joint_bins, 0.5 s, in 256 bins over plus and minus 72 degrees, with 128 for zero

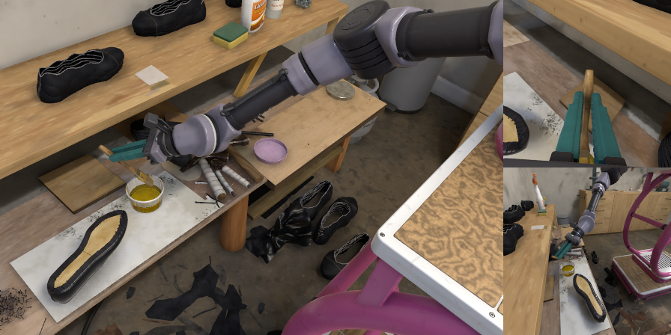R joints 22 118 57 61 -47 -21 137, 961 123 187, 71 52 -47, 63 -77 10, 10. Camera 264 489 945, 43 -55 -72, -71 -69 10

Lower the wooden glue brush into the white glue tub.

123 127 123 122 128 129 135 0
